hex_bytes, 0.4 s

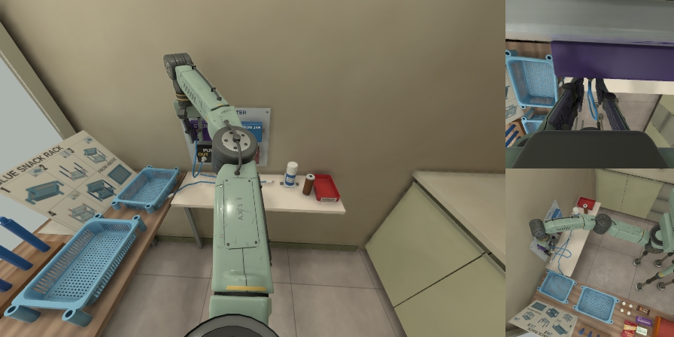R -224 325 621, 0 100 5, 100 0 -1, 20. Base. Head -16 38. Camera 563, 0 62 79, 100 0 0

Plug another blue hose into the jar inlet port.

7A986271C81883B888D50800800800800800
